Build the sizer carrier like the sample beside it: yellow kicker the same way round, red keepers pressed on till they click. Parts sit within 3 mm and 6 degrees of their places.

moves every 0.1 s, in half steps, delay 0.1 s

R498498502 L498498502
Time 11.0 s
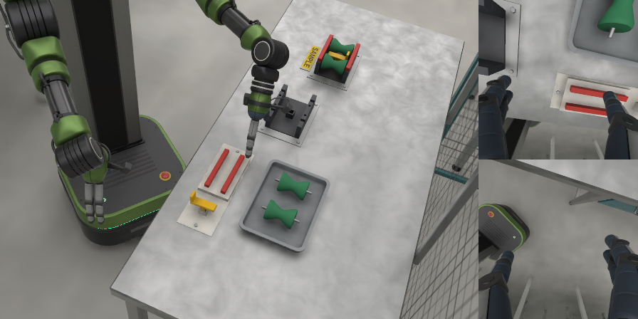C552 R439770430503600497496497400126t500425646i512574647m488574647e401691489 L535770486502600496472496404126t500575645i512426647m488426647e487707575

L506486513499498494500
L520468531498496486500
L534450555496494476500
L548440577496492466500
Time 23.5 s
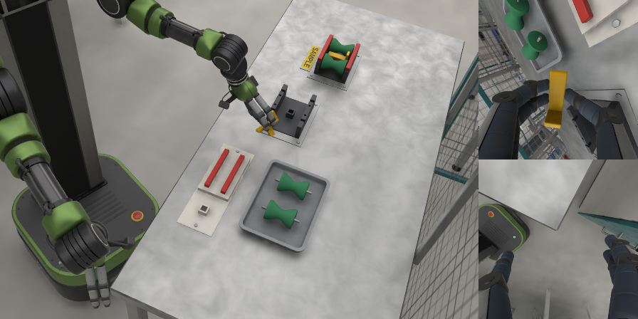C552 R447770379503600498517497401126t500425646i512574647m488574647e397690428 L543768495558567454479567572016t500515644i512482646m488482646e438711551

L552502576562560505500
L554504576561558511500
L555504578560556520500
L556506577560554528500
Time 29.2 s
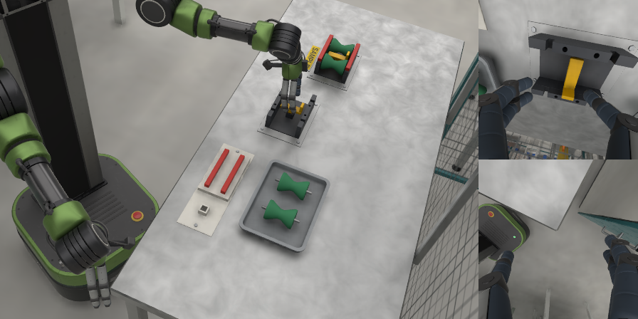C552 R447770379503600498517497401126t500425646i512574647m488574647e397690428 L563769520521595475532517593073t500546645i512455647m488455646e465708542

L483478418434456469500
L483484418431454476500
L485490417430452484500
L486492419429452490500
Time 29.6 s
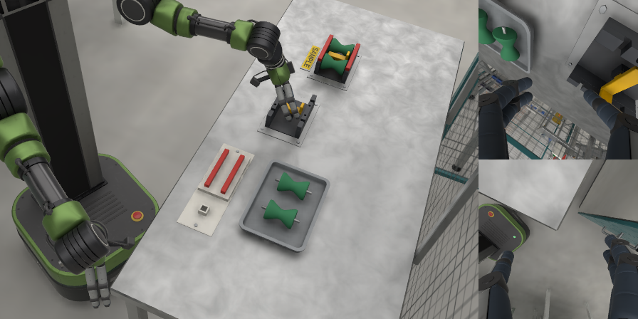C552 R447770379503600498517497401126t500425646i512574647m488574647e397690428 L561765505546574451513549586074t500546645i512455647m488455646e453710545

L486494421431450498500
L486494423429450502500
L485496426430450508500
L487498425431450514500
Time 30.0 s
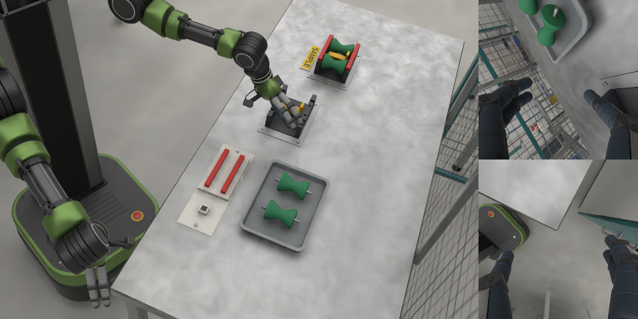C552 R447770379503600498517497401126t500425646i512574647m488574647e397690428 L559764490563551441491580560074t500546645i512455647m488455646e447711547

L487498427432450518500
L487500427433450524500
L487500427436450528500
L487500427437450532500
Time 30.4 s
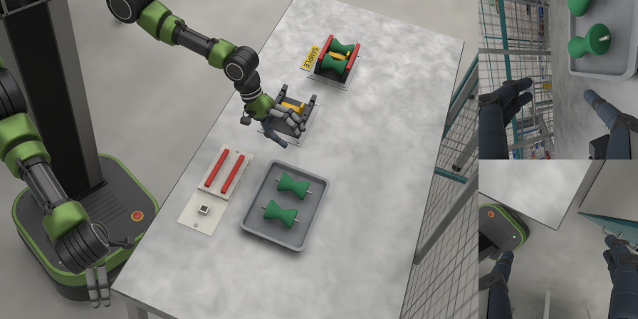C552 R447770379503600498517497401126t500425646i512574647m488574647e397690428 L557763478576536445469593518074t500546645i512455647m488455646e446711547

L489500425437452534500
L489500425440452537500
L489502425440454541500
L489502425443454545500
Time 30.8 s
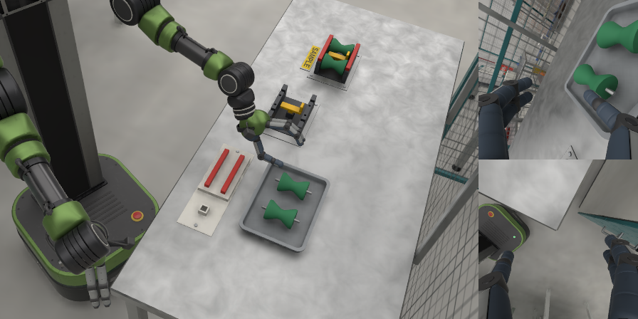C552 R447770379503600498517497401126t500425646i512574647m488574647e397690428 L556764465583535456451583473074t500546645i512455647m488455646e449711544

L489504425443454547500
L488504423446456550500
L488508423448456552500
L490510421453458555500
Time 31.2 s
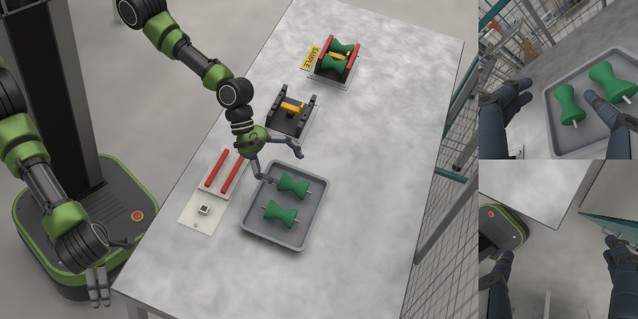C552 R447770379503600498517497401126t500425646i512574647m488574647e397690428 L554765452582546466444552436074t500546645i512455647m488455646e454710539

L490514419458458558500
L491520418462460560500
L491526428469464554500
L494532442476470547500
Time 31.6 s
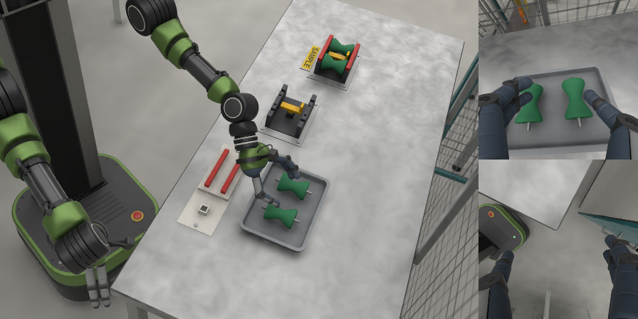C552 R447770379503600498517497401126t500425646i512574647m488574647e397690428 L552769438570566472452515414074t500546645i512455647m488455646e461707530

L494522467485482531500
L498510486
L498502498499498504500
L498498502
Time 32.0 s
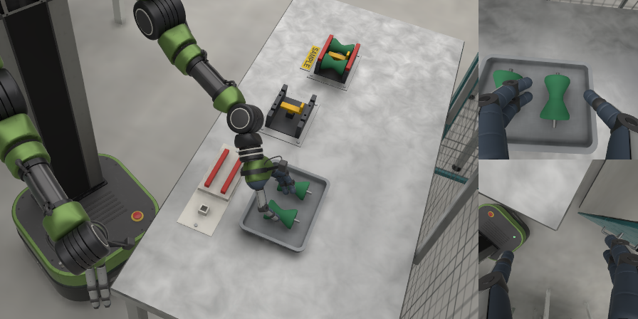C552 R447770378503600498517497401126t500425646i512574647m488574647e397691428 L551773431561575474460500408074t500546645i512455647m488455646e467704523

hold
hold
L501524504500500498500t500495500i500504500m500504500
L501548504498498498500t500487500i500512500m500512500
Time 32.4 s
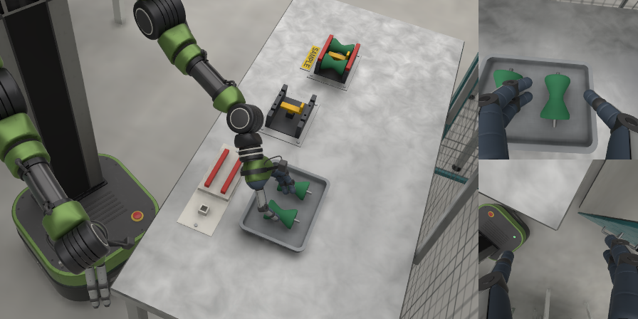C552 R447770379503600498517497401126t500425646i512574647m488574647e397691428 L551773432561575474460500408074t500546645i512455647m488455646e467704522

L501560506i500512500m500512500
L499552504t500488500i500512500m500512500
L499538504t500488500i500512500m500512500
L498524502t500488500i500512500m500512500
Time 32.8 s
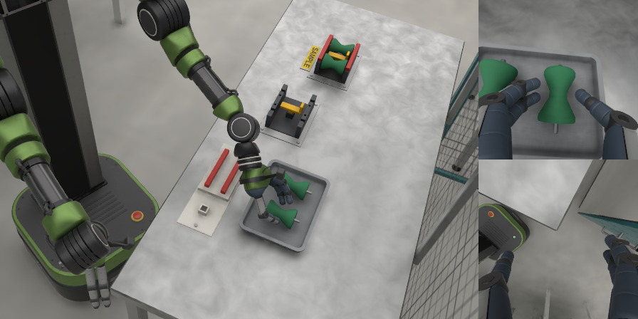C552 R447770379503600498517497401126t500425646i512574647m488574647e397691428 L551782432561574474461500408047t500532645i512468647m488468647e470702520

L498512502t500489500i500512500m500512500
Lt500495499i500504499m500504499
Lt500489496i500508497m500508497
Lt500482492i500513495m500513495
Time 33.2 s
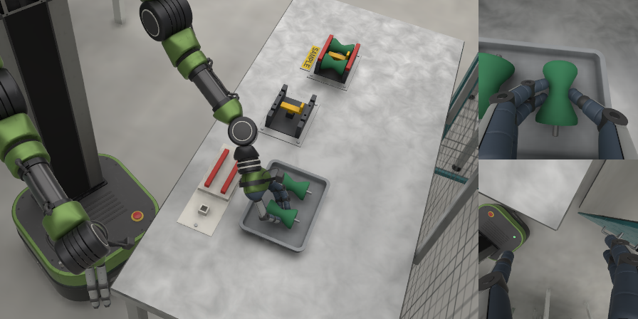C552 R447770379503600498517497401126t500425646i512574647m488574647e397691428 L551785432561574474461500408027t500522645i512478646m488478646e472701518

Lt500481492i500515495m500514495
Li500516495m500515495
hold
L498494500t500483494
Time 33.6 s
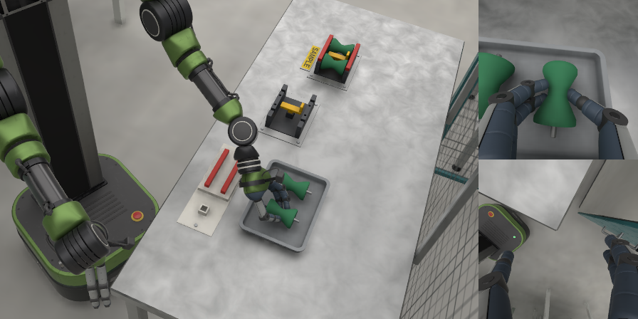C552 R447770379503600498517497401126t500425646i512574647m488574647e397691428 L551785432561574474461500408023t500519644i512479646m488479646e472701518

L498478500
L499460504
L500442520498500500500
L503432542496500501500
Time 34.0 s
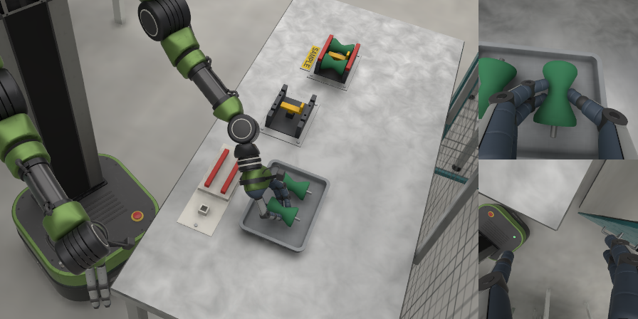C552 R447770378503600498517497401126t500425646i512574647m488574647e397691428 L551781432561574474461500408023t500519644i512479646m488479646e470702519

L507430574492500501500
L513432597491500504500
L515442617489500504500
L518448623487498504500
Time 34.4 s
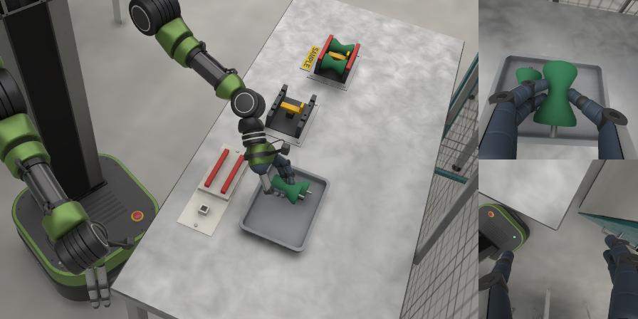C552 R447770379503600498517497401126t500425646i512574647m488574647e397691428 L553770444560574470461495408023t500519644i512479646m488479646e463707530

L519456627487498504500
L519458627487498504500
L519464629487498506500
L517468631485498507500
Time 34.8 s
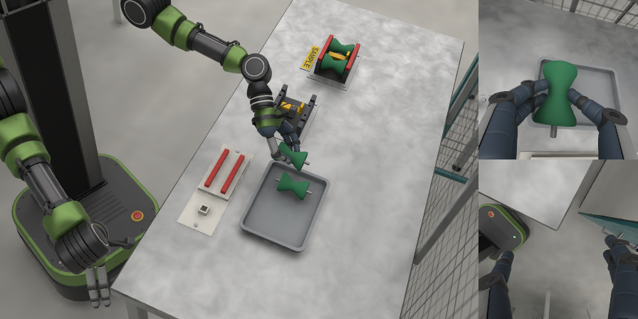C552 R447770379503600498517497401126t500425646i512574647m488574647e397690428 L557762466558574465462486409023t500519644i512479646m488479646e456710541

L517474631485498507500
L518478633485498505500
L520482633485498505500
L520486633485498505500
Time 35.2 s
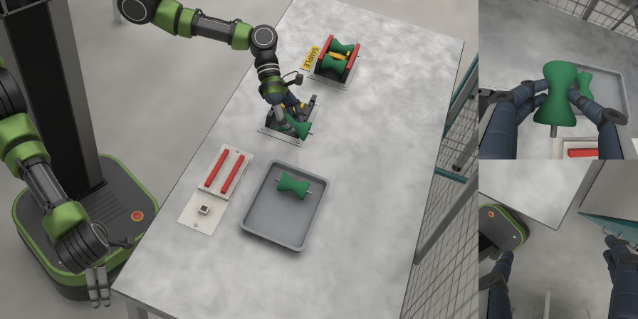C552 R447770379503600498517497401126t500425646i512574647m488574647e397690428 L560758488555572458463476410023t500519644i512479646m488479646e452710546

L520492633485498507500
L518498633487498506500
L518508633487498506500
L517518631489498506500
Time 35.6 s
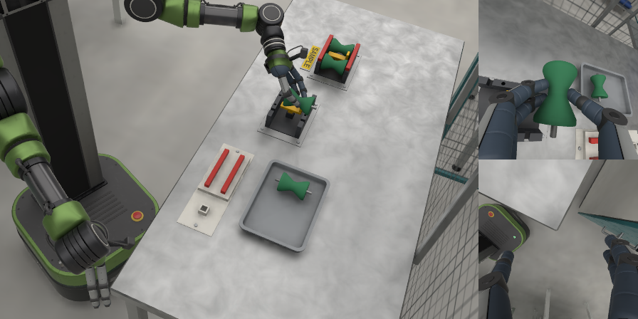C552 R447770379503600498517497401126t500425646i512574647m488574647e397690428 L564757511553570452465467412023t500519644i512479646m488479646e455710549

L518534623489498506500
L516550611491498504500
L511560585492500503500
L506560558494500503500
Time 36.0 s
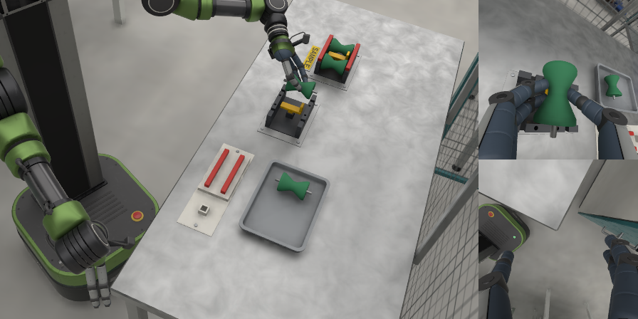C552 R447770379503600498517497401126t500425646i512574647m488574647e397690428 L568763531551568448467460415023t500519644i512479646m488479646e463708554

L501542530
hold
L496504503
hold
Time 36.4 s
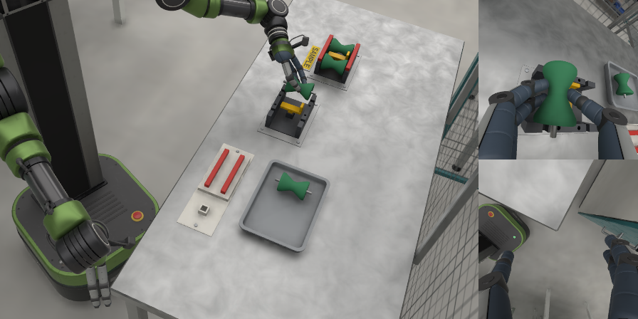C552 R447770379503600498517497401126t500425646i512574647m488574647e397690428 L569771537550568446467458416023t500519644i512479646m488479646e470706558

hold
L496504499500496498500
L494512499499494494500
L493526497
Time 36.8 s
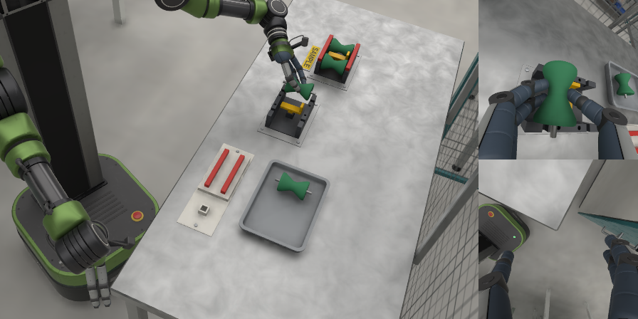C552 R447770379503600498517497401126t500425646i512574647m488574647e397690428 L568771537551568447468458415023t500519644i512479646m488479646e470706558

L496534499
L498538500
L498536500
L498532500
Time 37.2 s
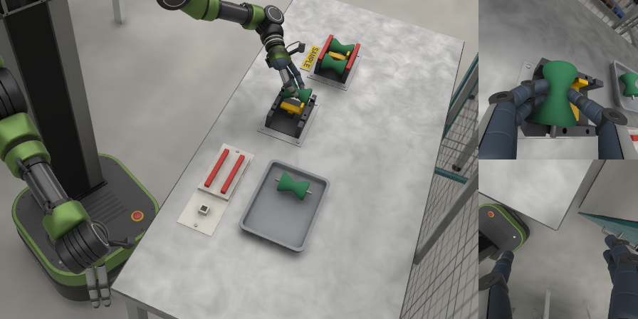C552 R447770379503600498517497401126t500425646i512574647m488574647e397690428 L568777536553566448468458415023t500519644i512479646m488479646e471706558

L496526501
L496516501
hold
hold
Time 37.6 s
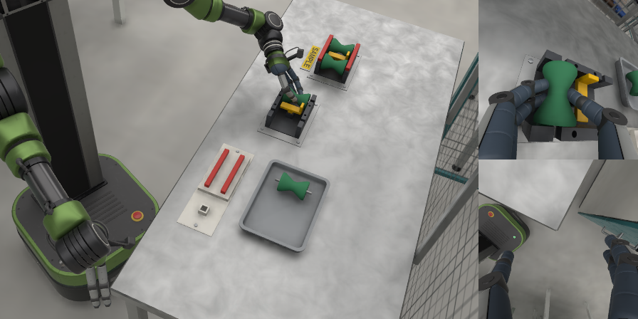C552 R447770379503600498517497401126t500425646i512574647m488574647e397690428 L568782536553566448468458415023t500519644i512479646m488479646e475705559

hold
hold
L498500500500502500500t500488496i500513496m500512497
Lt500496499i500504499m500504499
Lt500501500i500499500m500499500
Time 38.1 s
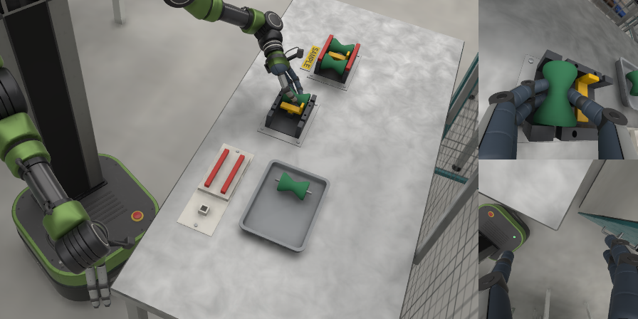C552 R447770379503600498517497401126t500425646i512574647m488574647e397690428 L568782536553566448468458415023t500519644i512479646m488479646e475704559

Lt500502500i500498500m500498500
Lt500503500i500496500m500497500
L498496500t500503500i500495500m500496500
L501482506t500514500i500488500m500488500
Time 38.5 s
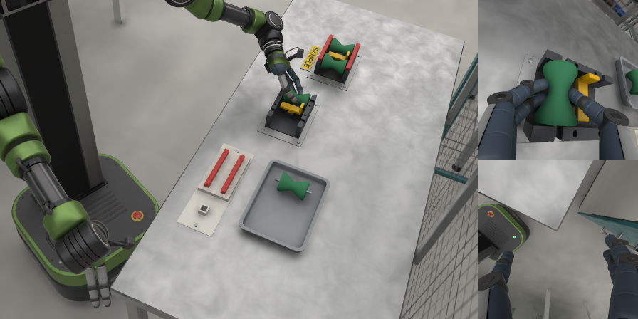C552 R447770379503600498517497401126t500425646i512574647m488574647e397690428 L568782536553566447468458415028t500522644i512477646m488477646e476704559

L505464515t500521501i500481500m500480500
L506448521t500520501i500483500m500482500
L508440521502500498500
L504436501504500497500i500495500m500495500
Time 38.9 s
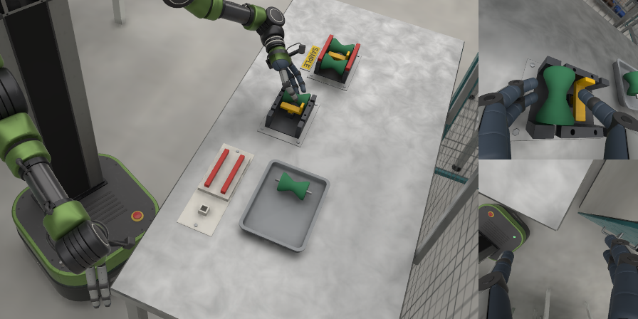C552 R447770379503600498517497401126t500425646i512574647m488574647e397690428 L569778538553567447468458415063t500541645i512460646m488460646e474705559

L501434473508502499500
L496442432514502498500
L492454398518502497500
L486470375522502496500
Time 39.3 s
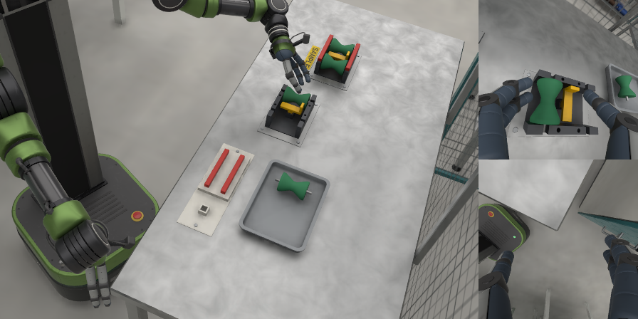C552 R447770379503600498517497401126t500425646i512574647m488574647e397690428 L570767535553568450467462413073t500546645i512456646m488456646e468707556

L484478367524502496500
L482484365526502495500
L482488365526504495500
L484494365528504495500
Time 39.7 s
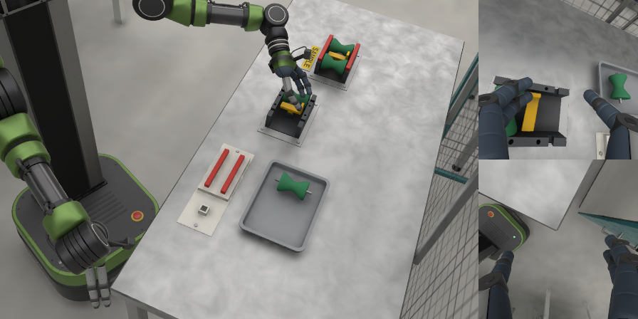C552 R447770379503600498517497401126t500425646i512574647m488574647e397690428 L568763513554574460465476409073t500546645i512456646m488456646e459710549

L482498367528504495500
L482502367528504495500
L482504367528504495500
L482510365528502495500
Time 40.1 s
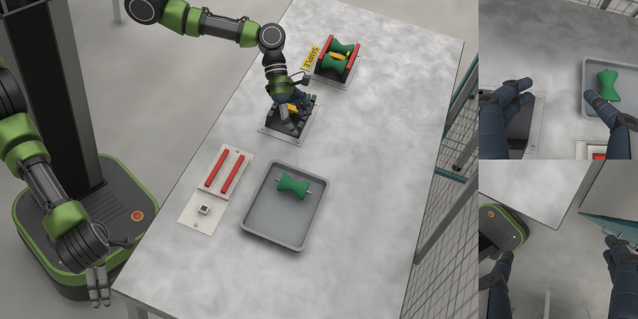C552 R447770379503600498517497401126t500425646i512574647m488574647e397690428 L565763490555578472463493407073t500546645i512456646m488456646e457710545

L484514367526502495500
L485520369524502496500
L486528378520504496500
L488536399516502499500
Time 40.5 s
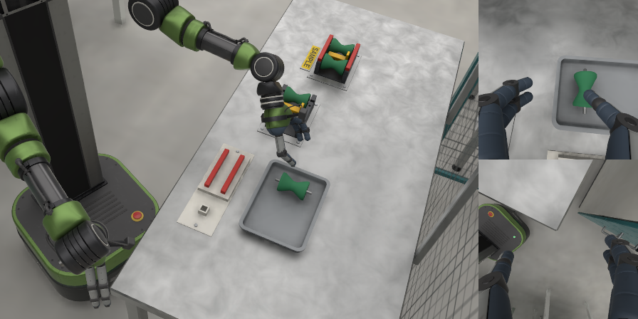C552 R447770379503600498517497401126t500425646i512574647m488574647e397690428 L562766468557580484462509408073t500546645i512456646m488456646e463708537

L491540426512502500500
L493528459
L495514483
hold
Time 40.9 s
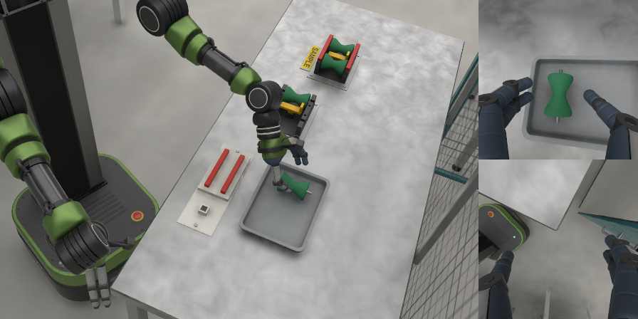C552 R447770378503600498517497401126t500425646i512574647m488574647e397691428 L560772453558581490461517409073t500546645i512456646m488456646e469705528

hold
hold
hold
hold
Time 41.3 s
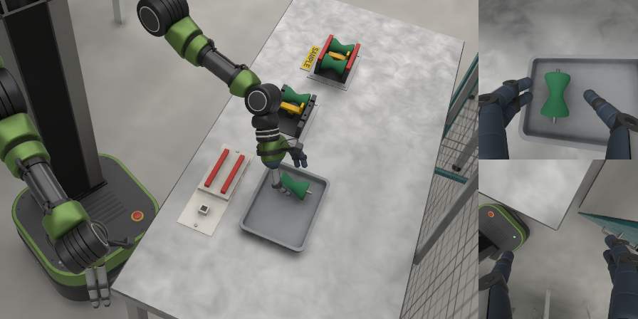C552 R447770379503600498517497401126t500425646i512574647m488574647e397691428 L560773452558581490461517410073t500546645i512456646m488456646e469704527

L500500502
hold
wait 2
L501522508500500498500t500496500i500504500m500505500
L502546512502500498500t500488500i500512500m500512500
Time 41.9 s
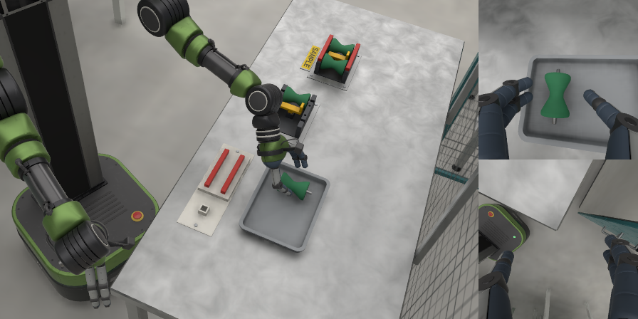C552 R447770379503600498517497401126t500425646i512574647m488574647e397691428 L560773452558581490461517410073t500546645i512456646m488456646e469704527

L502558514t500488500i500512500m500512500
L502550512t500488500i500512500m500512500
L501536508t500488500i500512500m500512500
L501524506t500488500i500512500m500512500
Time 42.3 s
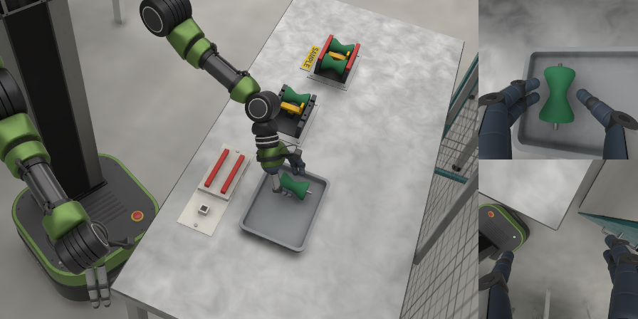C552 R447770379503600498517497401126t500425646i512574647m488574647e397691428 L561781454558581491461518410050t500534646i512467646m488467646e471704526

L499512504t500489500i500512500m500511500
Lt500494498i500504499m500504499
Lt500488495i500509497m500509497
Lt500481492i500514495m500514495
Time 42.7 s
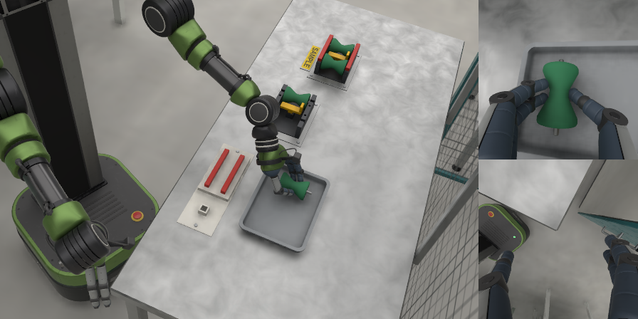C552 R447770379503600498517497401126t500425646i512574647m488574647e397691428 L561785455559580491461518410027t500523646i512478647m488479647e472703525

Lt500481492i500516495m500515495
Lt500482493i500516495m500516495
hold
hold
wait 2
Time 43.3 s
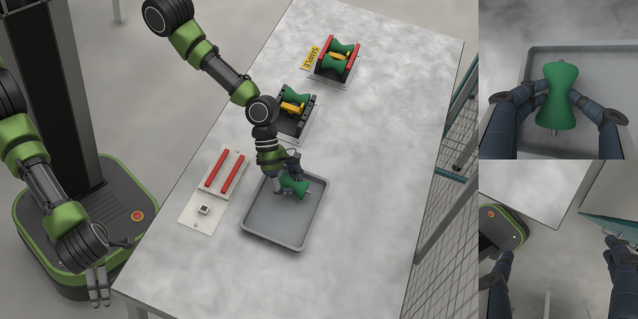C552 R447770379503600498517497401126t500425646i512574647m488574647e397691428 L561785455559581491461518410024t500520644i512479646m488479646e472703525

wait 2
L496478501
L497458505
L497442527506500497500
L496440556511498494500
